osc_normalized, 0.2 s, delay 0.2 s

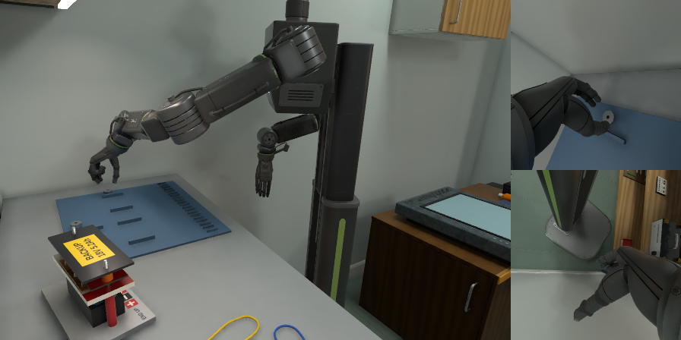R 87 -250 804, -5 -60 -80, 10 79 -60, 81, tips 13 -10 103, 18 89 104, 3 90 105, -11 90 102, -24 88 86. L 610 22 914, -1 0 -100, -98 18 1, 36, tips 13 -15 104, 20 -64 105, 5 -63 105, -8 -34 56, -18 -33 50. Base. Camera 219 1046 1285, -6 -95 -31, -100 5 3

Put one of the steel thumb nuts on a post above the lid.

[0.000, 0.000, 0.000, 0.000, 0.000, 0.000, -1.00, 0.000, 0.000, 0.000, 0.000, 0.000, 0.000, 0.000, 0.000, 0.000, 0.000, 0.000, 0.000, 0.000, 0.000, 0.000, -0.001, 0.003, 0.000, 0.000, 0.000, 0.000, 0.11, 0.000, 0.000, 0.000, 0.000, 0.000, 0.000, 0.000, 0.000, 0.000, 0.000, 0.000, 0.000, 0.000, 0.000, 0.000, 0.000, 0.000, 0.000]
